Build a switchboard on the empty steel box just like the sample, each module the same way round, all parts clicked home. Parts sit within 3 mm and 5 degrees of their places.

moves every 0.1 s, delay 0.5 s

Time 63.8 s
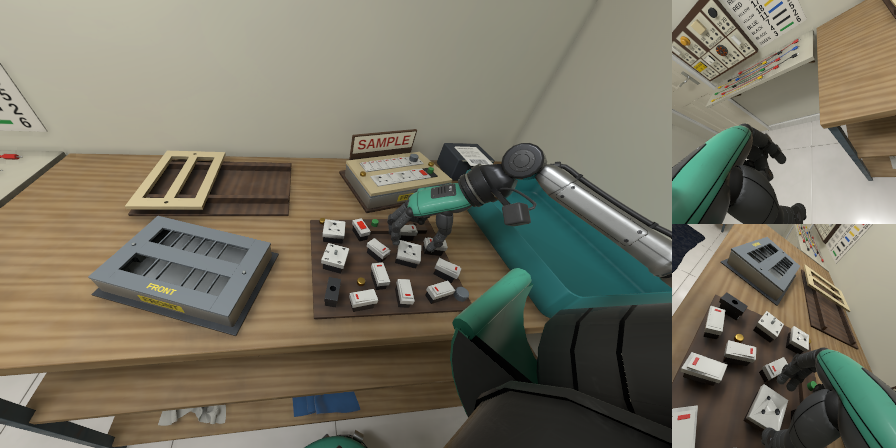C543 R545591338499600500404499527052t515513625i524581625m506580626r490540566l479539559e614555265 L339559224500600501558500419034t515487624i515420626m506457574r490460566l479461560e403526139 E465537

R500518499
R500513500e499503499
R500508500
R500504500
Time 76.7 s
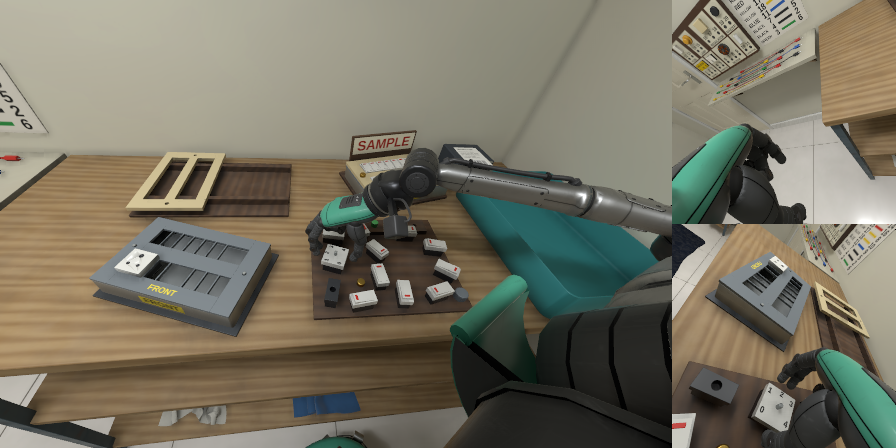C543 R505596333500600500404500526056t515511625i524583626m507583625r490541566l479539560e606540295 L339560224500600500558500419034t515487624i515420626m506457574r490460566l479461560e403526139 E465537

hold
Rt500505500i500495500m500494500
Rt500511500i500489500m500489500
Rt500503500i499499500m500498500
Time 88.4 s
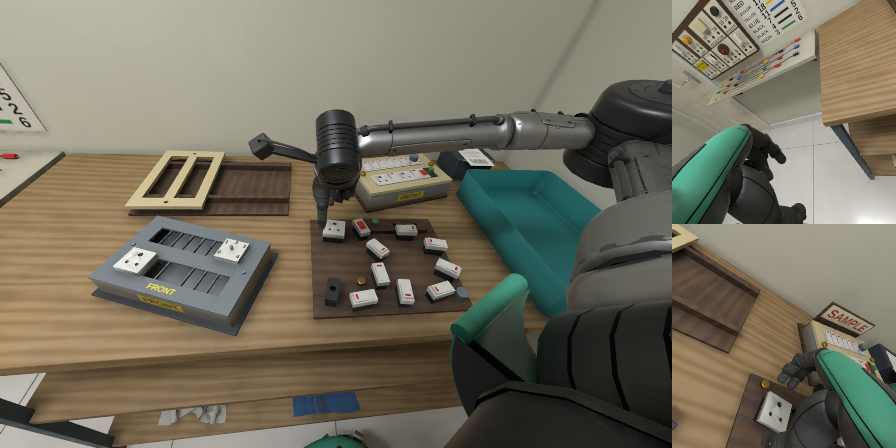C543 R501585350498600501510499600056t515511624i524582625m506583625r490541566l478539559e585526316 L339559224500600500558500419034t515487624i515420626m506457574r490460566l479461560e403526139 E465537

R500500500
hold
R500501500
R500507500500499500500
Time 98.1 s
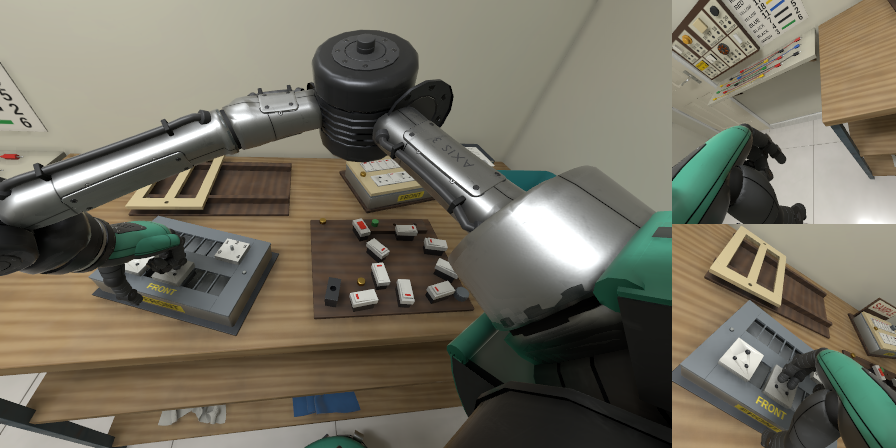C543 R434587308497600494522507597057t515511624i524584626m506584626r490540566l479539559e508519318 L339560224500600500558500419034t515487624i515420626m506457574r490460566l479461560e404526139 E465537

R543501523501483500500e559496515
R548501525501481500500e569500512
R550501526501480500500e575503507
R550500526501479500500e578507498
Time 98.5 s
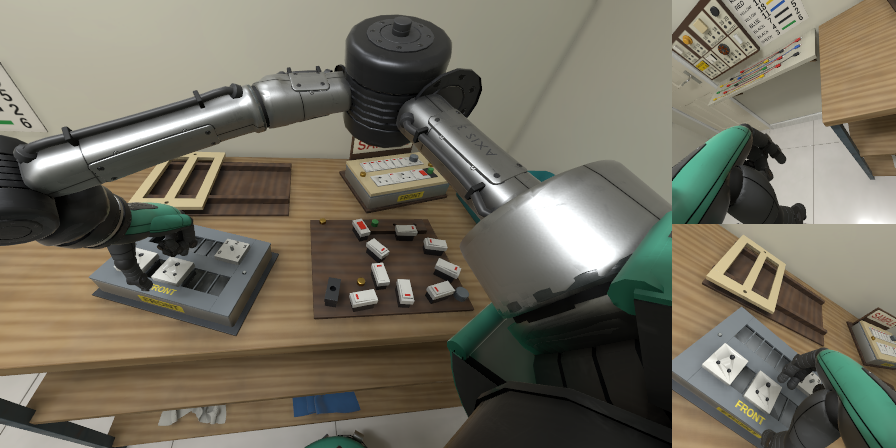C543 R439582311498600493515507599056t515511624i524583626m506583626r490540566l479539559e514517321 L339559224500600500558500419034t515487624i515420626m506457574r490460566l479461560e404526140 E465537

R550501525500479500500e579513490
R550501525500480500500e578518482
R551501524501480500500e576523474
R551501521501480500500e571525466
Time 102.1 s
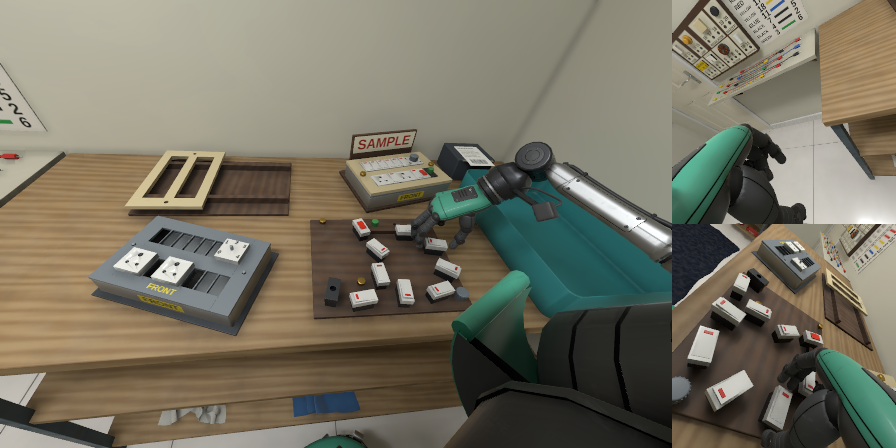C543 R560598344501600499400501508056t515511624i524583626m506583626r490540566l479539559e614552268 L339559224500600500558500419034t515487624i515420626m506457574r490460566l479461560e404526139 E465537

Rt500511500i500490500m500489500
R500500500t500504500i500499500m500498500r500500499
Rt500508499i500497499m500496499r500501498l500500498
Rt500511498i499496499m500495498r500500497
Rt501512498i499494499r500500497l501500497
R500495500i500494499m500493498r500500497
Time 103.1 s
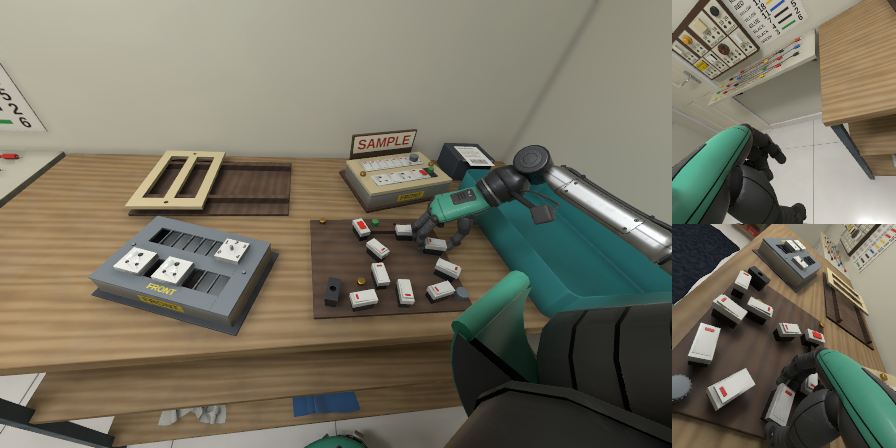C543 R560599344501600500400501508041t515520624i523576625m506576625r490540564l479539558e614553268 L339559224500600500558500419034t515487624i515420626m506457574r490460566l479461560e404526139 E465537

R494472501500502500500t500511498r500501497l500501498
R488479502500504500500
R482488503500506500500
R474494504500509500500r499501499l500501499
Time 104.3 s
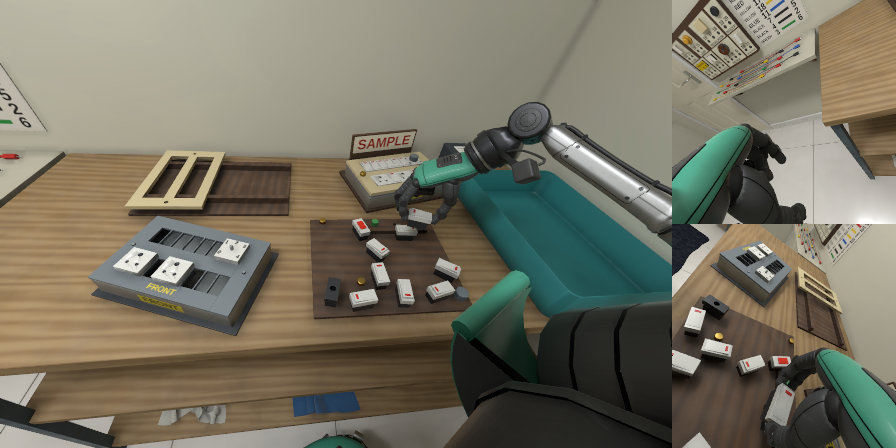C543 R544581347501600499404501527040t515520624i524576625m506575625r490542557l478541552e613548275 L339559224500600500558500419034t515487624i515420626m506457574r490460566l479461560e403526139 E465537

R443499506501520500500
R443499505501520500500
R443499502501520501500e451473545
R443498499501520501500e445473541
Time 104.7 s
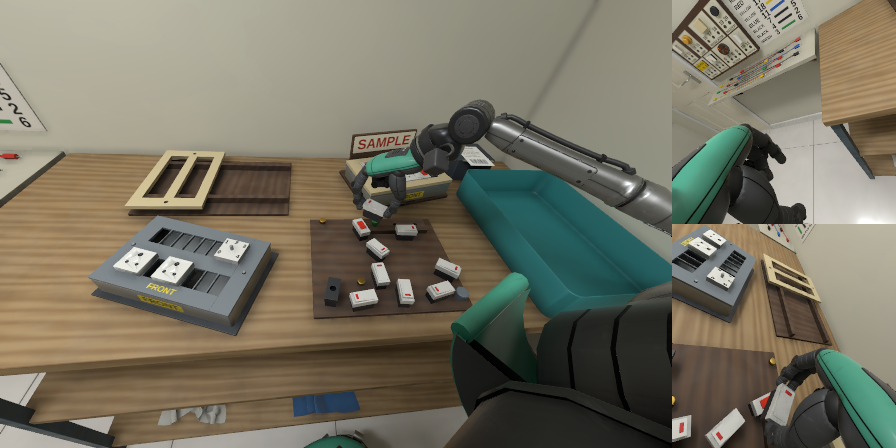C543 R518580351500600499417500555040t515520624i524576625m506575625r490542556l478542551e607539294 L339559224500600500558500419034t515487624i515420626m506457574r490460566l479461560e403526139 E465537

R443497496501521500500e438474537
R443498492501521500500e432478531
R443497490501520500500e429480523
R444498488501520500500e427484516
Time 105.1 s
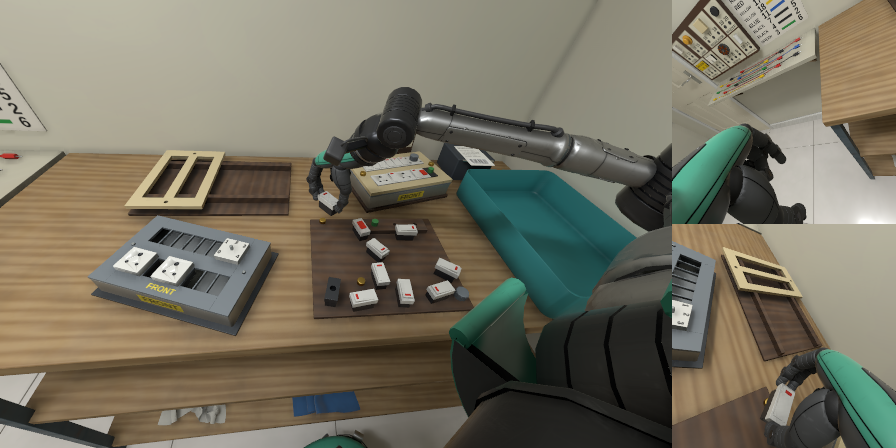C543 R495580353500600500435500576040t515520624i524576625m506575625r490542556l478542551e590529313 L339559224500600500558500419034t515487624i515420626m506457574r490460566l479461560e404526139 E465537

R445499485500520500500e426490508
R445498485501520501500e427493501
R445497485501520501500
R446498485500520500500
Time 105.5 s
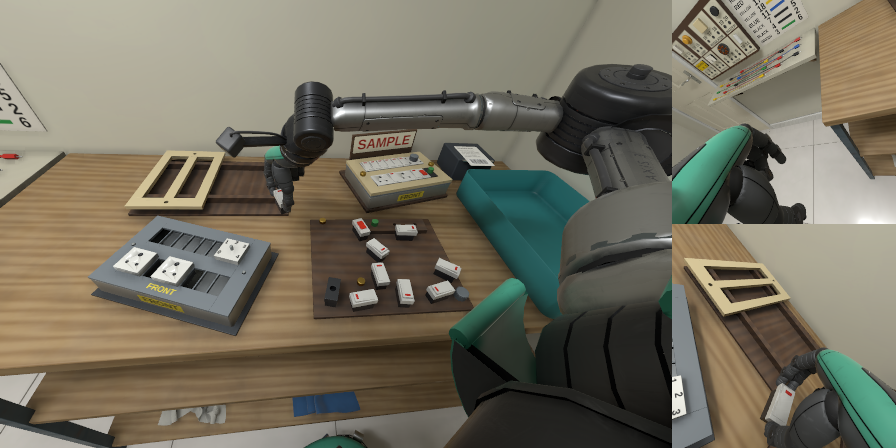C543 R474580351500600500456500590040t515520624i524576625m506575625r490542556l478542551e571521323 L339559224500600500558500419034t515487624i515420626m506457574r490460566l479461560e403526139 E465537

R447498485500519500500t502511499r500501500
R453499486501516500500
R462500488501513501500e453505478
R471502492501510501500e464505480
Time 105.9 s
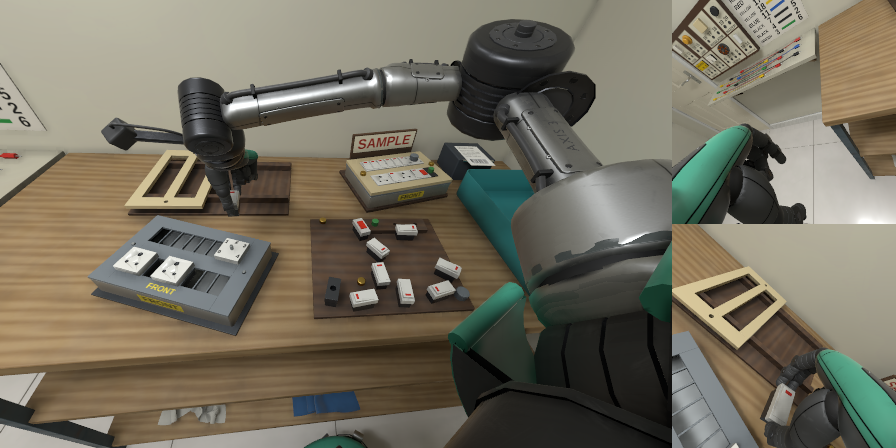C543 R449579345499600501487499599040t515520624i524576625m506575625r490542556l478542551e533516326 L339559224500600500558500419034t515487624i515420626m506457574r490460566l479461560e404526139 E465537

R478507494500508501500e472507483
R485512496500505500500
R492514498500503500500
R497512499t500511498
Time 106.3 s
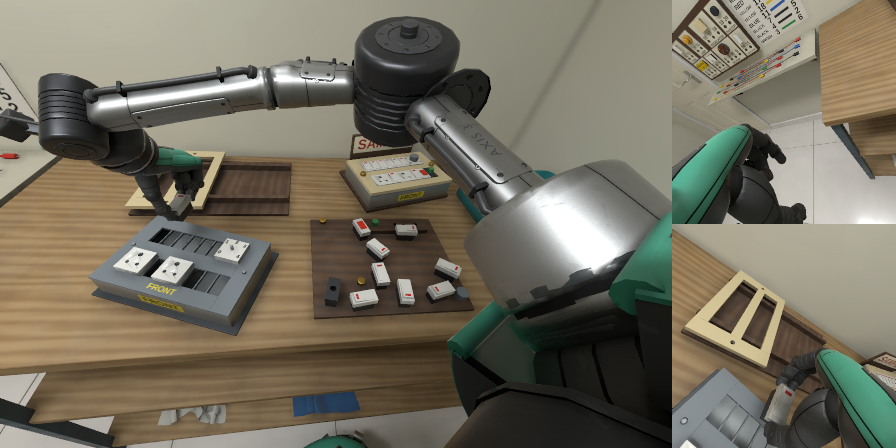C543 R428578339500600501512499599040t516520625i524576625m506575625r490543556l478542551e508519318 L339559224500600500558500419034t515487624i515420626m506457574r490460566l479461560e404526139 E465537

R500506500501500501500
hold
hold
hold
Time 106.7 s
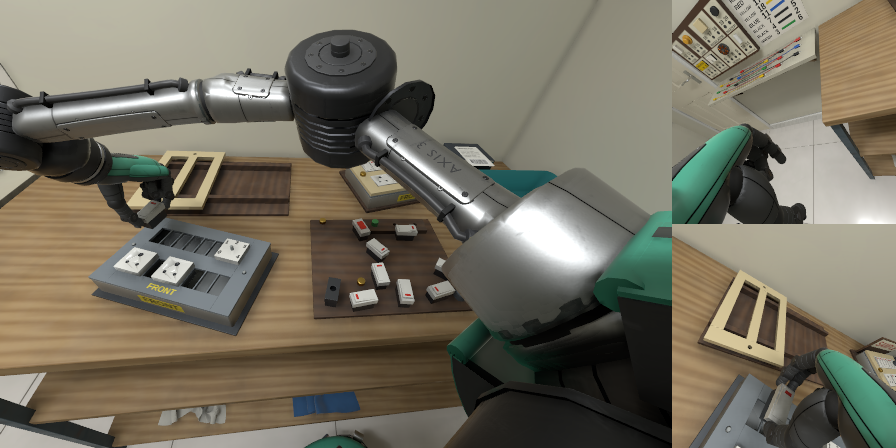C543 R420581337499600500522500598040t516520625i524576625m506575625r490543556l478542551e500521313 L339559224500600500558500419034t515487624i515420626m506457574r490460566l479461560e404526139 E465537

R501501500498499500500
R503503500497497500500
R503507500497497500500
R501510500
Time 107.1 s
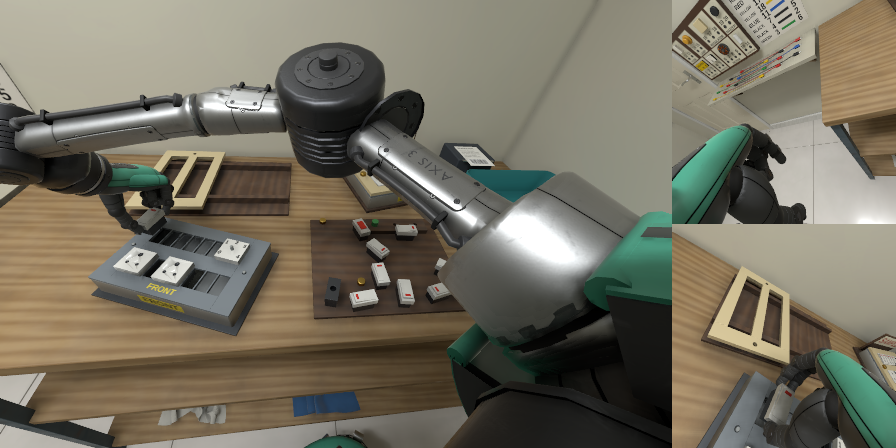C543 R419584337499600501523499597040t516520625i524576625m506575625r490543556l478542551e499523313 L339559224500600500558500419034t515487624i515420626m506457574r490460566l479461560e403526139 E465537

R500512499
R500511499
R500511500
R500510500
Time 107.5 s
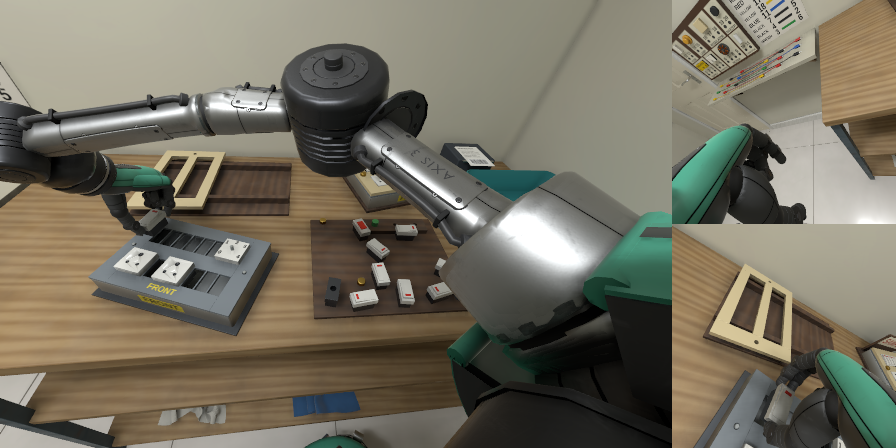C543 R420586337499600498520502598040t516520625i524576625m506575625r490543556l478542551e500524314 L339559224500600500558500419034t515487624i515420626m506457574r490460566l479461560e404526139 E465537

R500507500
hold
R500502500
Rt499511498i499496500
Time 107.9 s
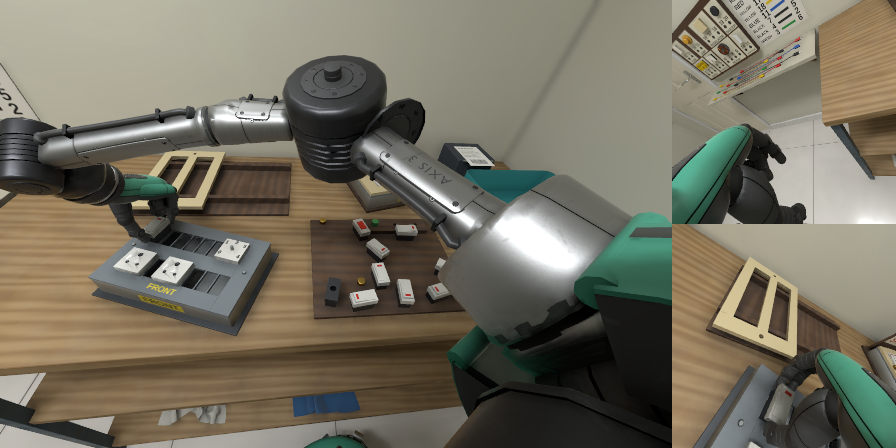C543 R420591337499600498520502598040t516520625i524576625m506575625r490543556l478542551e500526314 L339559224500600500558500419034t515487624i515420626m506457574r490460566l479461560e404526139 E465537

Rt499509498i499497500m500496499
Rt500503500i500499500m500499500
Rt500499500i501500500m500501500
Rt500498500i500501500m500501500
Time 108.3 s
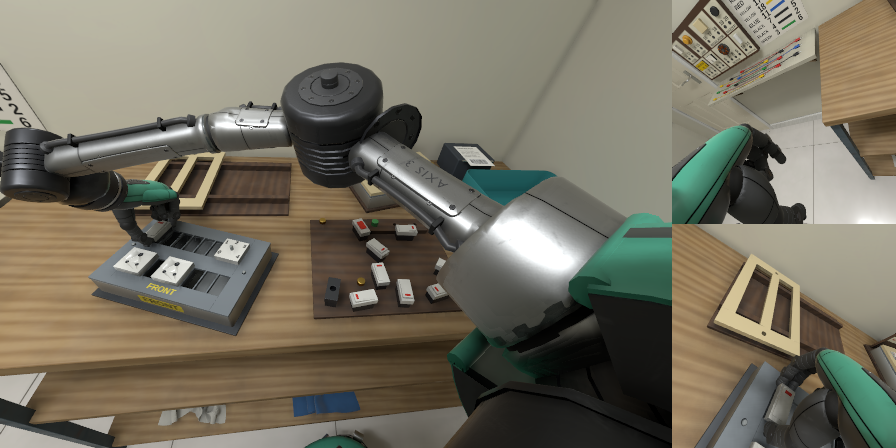C543 R420592337499600498520502598040t516520625i524575625m506575625r490543556l478542551e500527314 L339559224500600500558500419034t515487624i515420626m506457574r490460566l479461560e404526139 E465537

Rt500498500i500502500m500502500
Rt500498500i500503500m500503500
Rt500495500i500506500m500506500r500499501l500499501
Ri500507500m500506500r500500503l500500503
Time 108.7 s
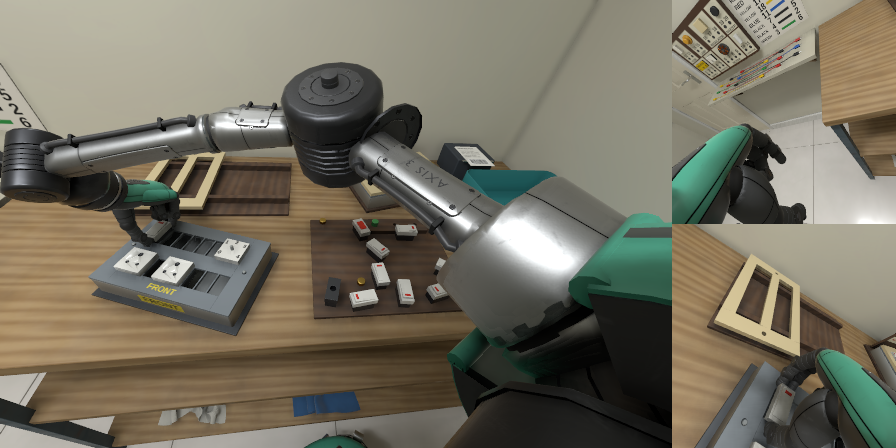C543 R420592337499600498520502598041t516519625i524576625m506575625r490543556l478542551e500527314 L339559224500600500558500419034t515487624i515420626m506457574r490460566l479461560e404526139 E465537

Ri500507500m500506500r500499504l500499504
Ri500506500r500497504l501498506
R500498501t499499500m500503501r500497504
R500484501498501500500r500498504l500500502
R500470499497501501500i500499500m500500501r500500502l500500502
R498472489494502502500i500496500m500497500r500500502e501486499
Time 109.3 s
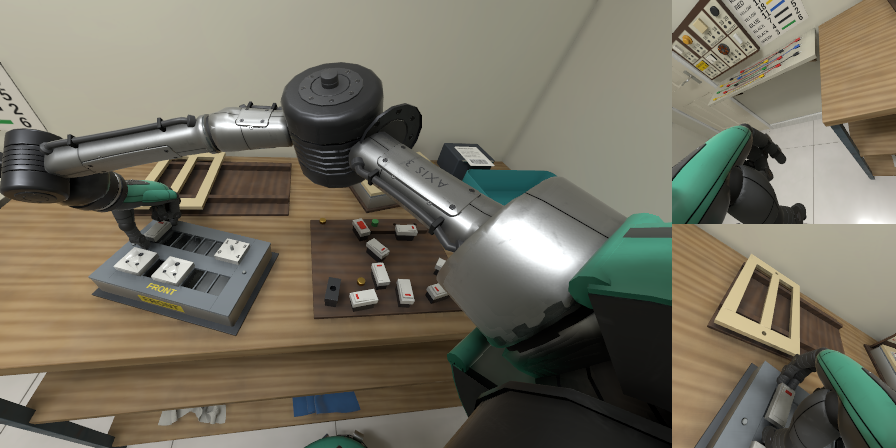C543 R420592337499600498520502598051t516514625i524580625m506580625r490542557l478541552e500527314 L339559224500600500558500419034t515487624i515420626m506457574r490460566l479461560e404526139 E465537

R495486478491502502500r500500502
R495501480492502501500i500497500
R497510489495501501500r500501501l501499501
R499513497r500501501
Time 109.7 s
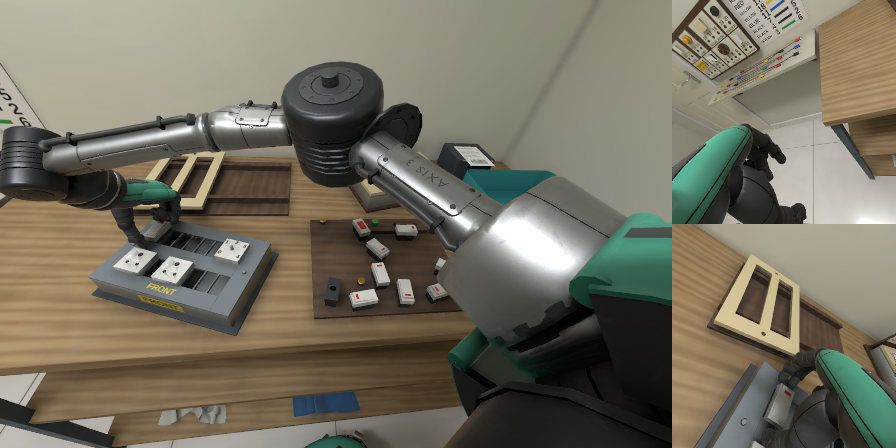C543 R420590336499600497520503598058t515512625i524586625m507585625r490539563l478540558e500526314 L339559224500600500558500419034t515487624i515420626m506457574r490460566l479461560e404526139 E465537

R500513499
R501513499
R501515499
R500515499
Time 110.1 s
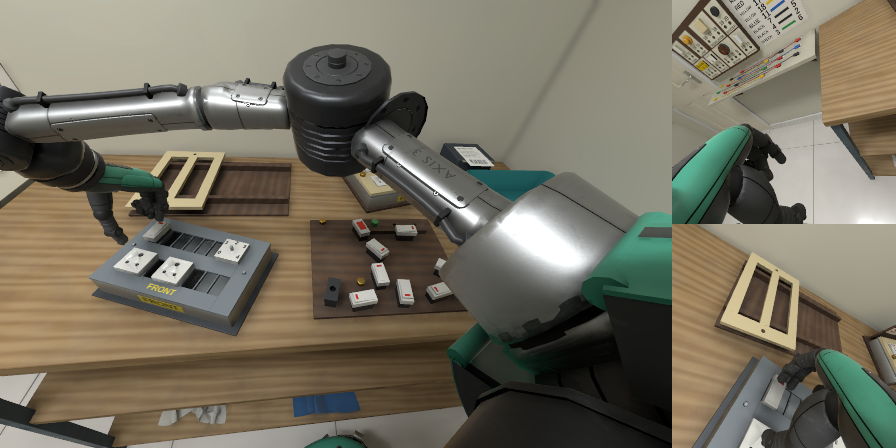C543 R418584330496599488523513597055t515512625i524582625m506582626r490539565l478540559e499524313 L339559224500600500558500419034t515487624i515420626m506457574r490460566l479461560e403526139 E465537

Ri499501501
Rm500502501
Ri500502501
Ri500503501m500503501
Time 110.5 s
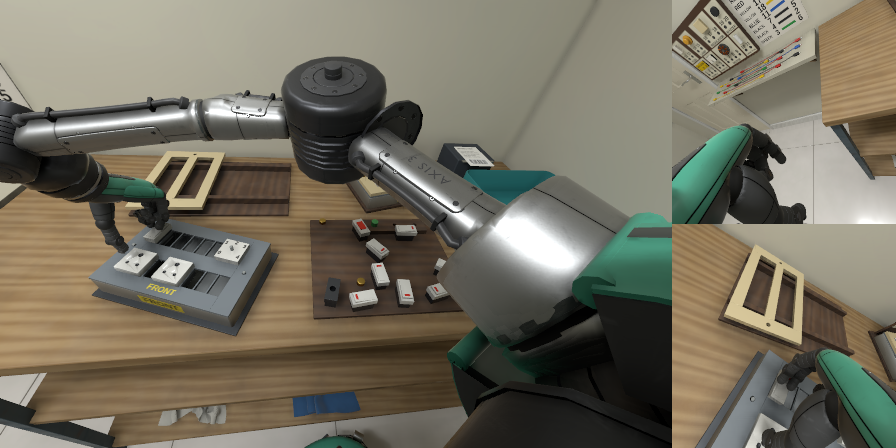C543 R418587330495599487523514596053t515512625i524581625m507581625r490540566l479539560e499526314 L339559224500600500558500419034t515487624i515420626m506457574r490460566l479461560e403526140 E465537

Lt500503501i501496501m500500505
Lt500511501i503488501m499496522
Ri500503501m500504501 Lt500519500i505480499m499475542
Lt500521498i506480498m500451543
Ri500504501 Lt500515498i506487498m501443527
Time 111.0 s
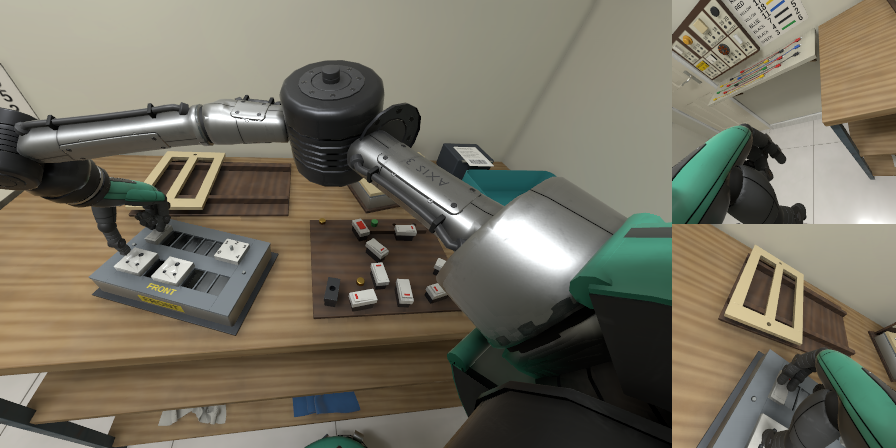C543 R417588330495599488523512597053t515512625i524580625m506580625r490540566l479539560e499527314 L339559224500600500558500419034t515487624i515420626m506457574r490460566l479461560e403526140 E465537

Rm501504501 Lm501463508
Lm501481500
hold
R501510500 L500500503t500498501i500503501m500504501
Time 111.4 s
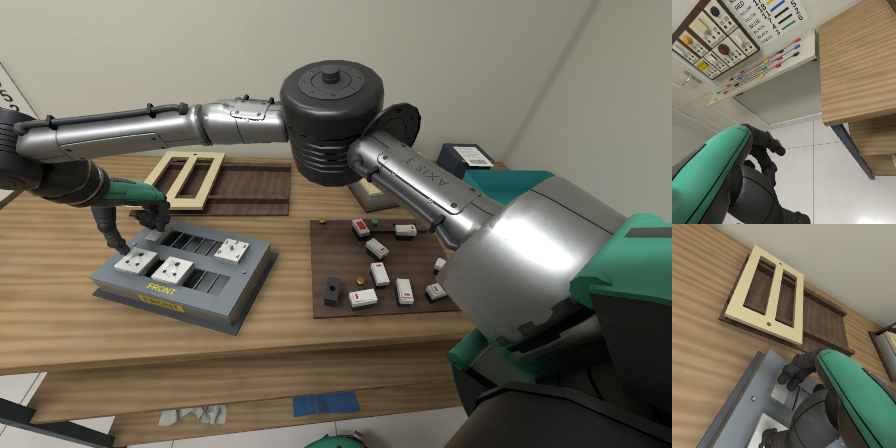C543 R417588330495599489523512597053t515512625i523580625m506580625r490540566l479539560e499527314 L339559224500600500558500419062t515501625i519403626m505445608r490460566l479461560e403526140 E465537

R501503500 L506501507t500493501i500508501m500512500
R501495501 L513503512500502499500t500489501i500511501m500512500
R503482502 L524504519500504500500t500487501i500512500m500511500
R506471503498499500500i500501500m500500499e508483503 L534504525500505500500i500510499m500512500
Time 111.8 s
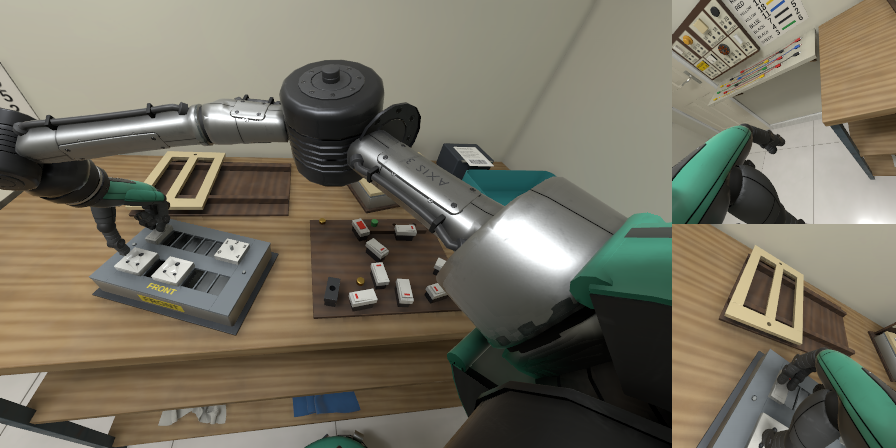C543 R417588330495599489523512597054t515512625i523581625m506581625r490540566l479539560e499526314 L339559224500600500558500419096t515512623i524394624m506395625r490460566l479461560e403526140 E465537

R515470504500497500500i500498500m500498500 L543505529500505500500i500511500m500510500
R524477507500495500500m500498500 L546507531500506500500t500497498i500505500m500505500
R533485511500494500500i500498499m500498500 L547507533500506500500t500492499i500504500m500502500
R540492514501493500500 L547507535500506499500t500490500i500506500m500507499r500500499l500500499
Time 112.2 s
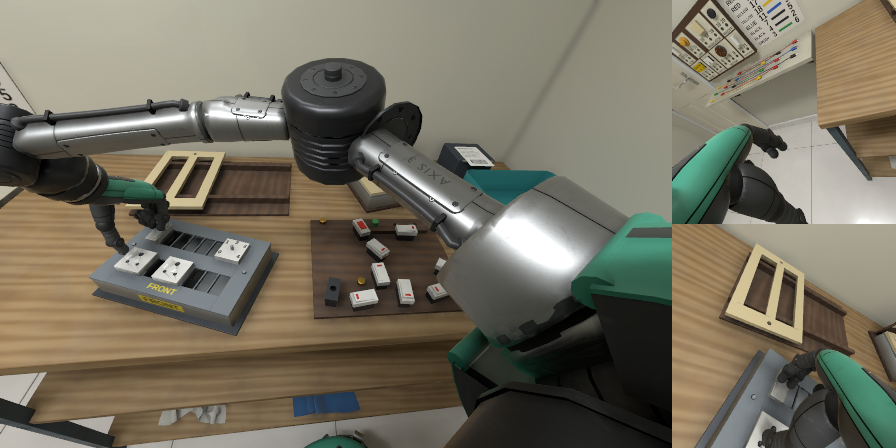C543 R418587329496599487523514596057t515512625i524584626m507584626r490540566l479539560e500526313 L343560227501600500557500418084t515504624i524405626m506406625r490460566l479461560e404526139 E465537

R546494516501492500500e550491519 L547507535500507499500t499500500i500502500m500501500r499500500l501500500
R550494517501491500500 L547507534500507500500t500499500i500501500m500501500l501500500
R553493517501491500500 L547507533500506500500i500498500m500497501l500500501
R553494516501491499500 L547508533500506500500t500498500m500498500
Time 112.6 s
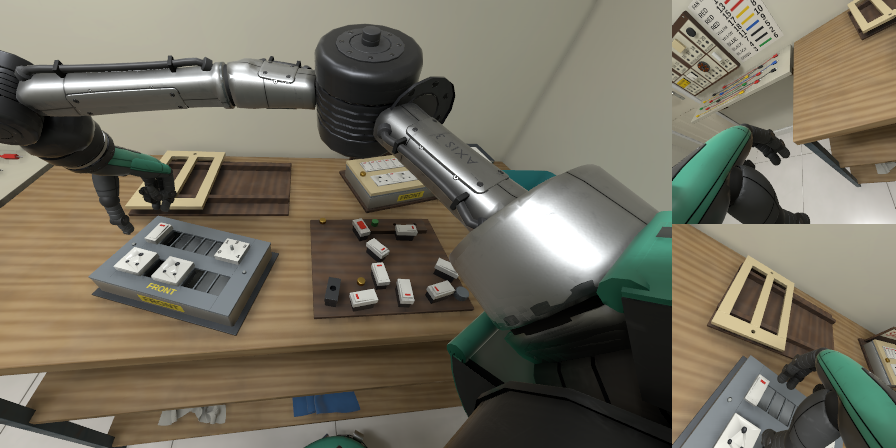C543 R425576331496599486518514597055t515512625i524582626m507582626r490540566l479539560e506520317 L360563239500600500550500413064t515495625i523416625m506417625r490460566l479461560e403526140 E465537

R553493517501491499500 L547507534500507500500r501500500
R552493517502490500500e560502499 L547507534500507500500
R552494517502490500500e560503493 L547507534500506499500
R552493517501491500500e559506489 L548507533501506500500e482518548
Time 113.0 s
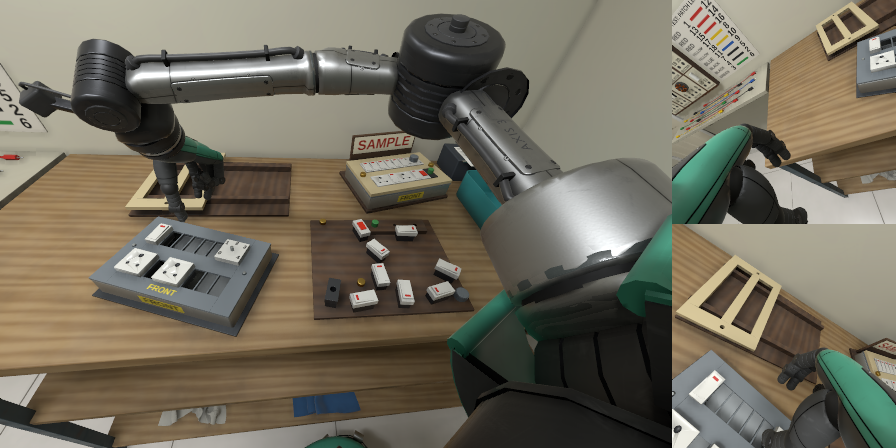C543 R444574338497599488506512599054t515512625i524582625m507582625r490540566l479539560e526517325 L379566253500600500542500409057t515490625i524419625m506419625r490460566l479461559e397528146 E465537

R553494517501491499500e557511485 L549508531501506500500
R552492517501490500500 L549506529500507500500
R552493517501490500500 L551507527500507500500
R553493517502491500500 L551508526500507500500
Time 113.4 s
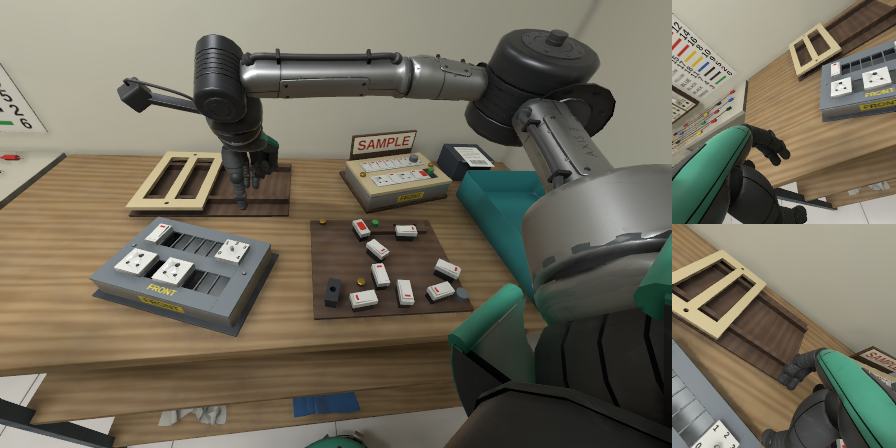C543 R466571345498600491493509599054t515512625i524582625m507582625r490540566l479539560e551518327 L398569268500600499534499406057t515489625i524418625m506417625r490460566l479461560e388534160 E465537

R553494517502491500500 L552508524500507500500
R552494517502491500500 L553508522500507500500
R552493517501491500500 L554507520501507500500e512507553
R552493517501490500500 L554508518501507500500
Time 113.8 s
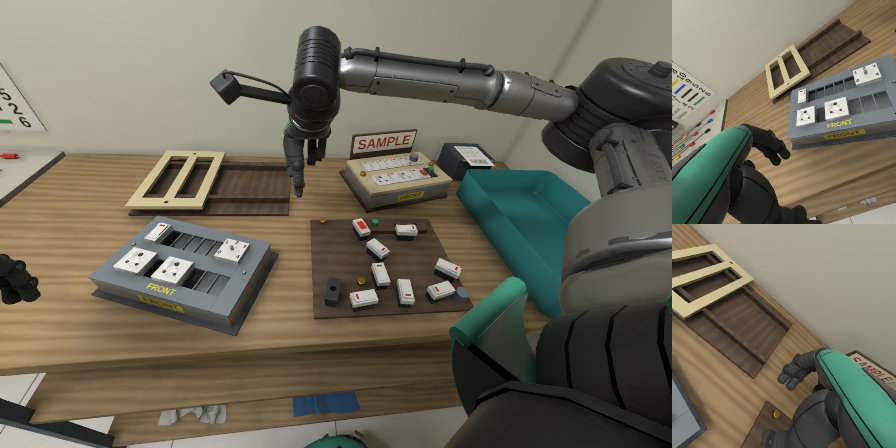C543 R490567353499600493478507597054t515512625i524582625m507582625r490540566l479539560e581523318 L421572282500600500524500403057t515489625i524418625m506417625r491460566l479461560e381543188 E465537

R552493518502490500500 L554508518500507500500
R553493517502491500500 L555508518500507499500
R553493517502491500500e514516475 L555508518500507499500
R551493517502491500500 L555508517501507499500
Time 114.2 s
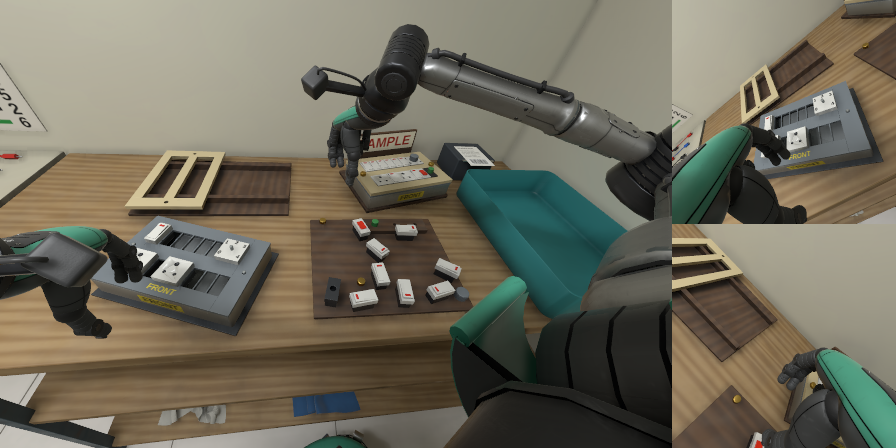C543 R509565359500600495467505594054t515512625i524582625m507582625r490540566l479539560e595529309 L439575290500600499515499401057t515489625i524418625m506417625r491460566l479461560e383547205 E465537

R546494516501491500500 L554508518501507500500e533501540
R539495513501493499500 L554508518501507500500e535499537
R528496509501495499500 L552507517500507500500
R518497506501497500500 L550507516500507499500
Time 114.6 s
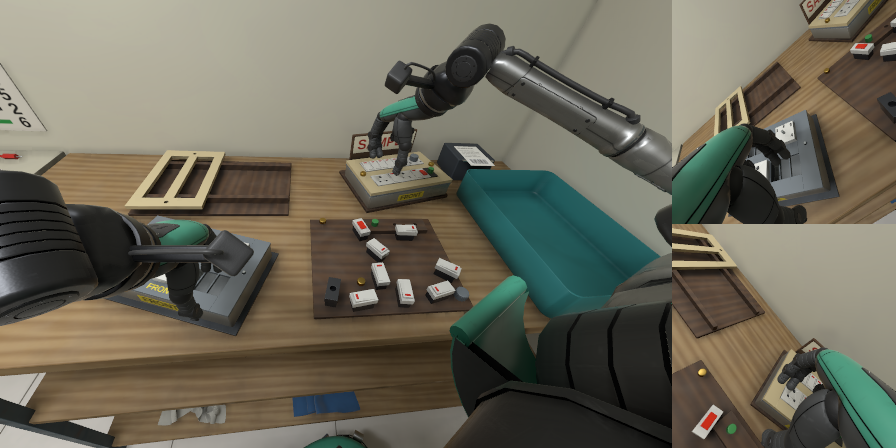C543 R531562366500600497454502589054t515512625i524582625m507582625r490540566l479539560e605536296 L462578298500600499505499400057t515489625i524418625m506417625r491460566l479461560e391550226 E465537

R509498503 L542507514500506499500
L533508511501505499500
L523512508
L516517505501502500500e510497507
